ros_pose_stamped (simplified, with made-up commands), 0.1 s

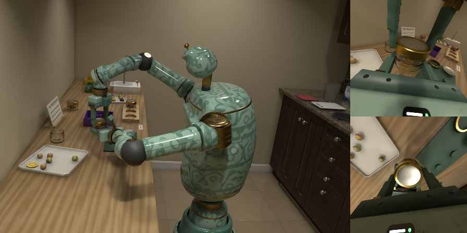R 541 -127 1046, 0 -1 -100, -56 -83 0, 71. L 541 -127 999, 59 -80 -12, -81 -59 1, 63. Base. Camera 398 1370 1596, -13 -94 -32, -99 10 10
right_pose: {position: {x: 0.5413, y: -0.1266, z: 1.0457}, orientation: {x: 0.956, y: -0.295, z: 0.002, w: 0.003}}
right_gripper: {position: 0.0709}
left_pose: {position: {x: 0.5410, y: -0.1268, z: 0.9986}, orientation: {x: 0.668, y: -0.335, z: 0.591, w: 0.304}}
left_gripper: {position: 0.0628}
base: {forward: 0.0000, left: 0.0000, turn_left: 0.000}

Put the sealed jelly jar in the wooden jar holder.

right_pose: {position: {x: 0.5418, y: -0.1267, z: 1.0469}, orientation: {x: 0.947, y: -0.321, z: 0.002, w: 0.003}}
right_gripper: {position: 0.0619}
left_pose: {position: {x: 0.5413, y: -0.1269, z: 0.9974}, orientation: {x: 0.669, y: -0.332, z: 0.593, w: 0.300}}
left_gripper: {position: 0.0529}
